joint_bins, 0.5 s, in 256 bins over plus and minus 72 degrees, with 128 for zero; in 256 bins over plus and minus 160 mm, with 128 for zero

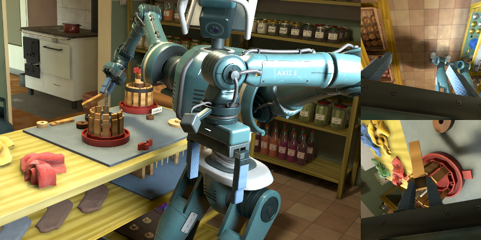R joints 31 128 -118 74 26 79 -46, 36 -664 981, 64 26 -72, -69 -21 -69, 23. L joints -20 117 26 96 115 -91 17, 410 430 1100, 0 0 -100, 0 -100 0, 110. Torso joints 389. Base. Camera 928 970 1446, -60 -75 -29, -79 61 6

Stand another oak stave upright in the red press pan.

115 140 110 157 155 128 194 0 128 128 128 128 128 128 128 255 128 128 128 128
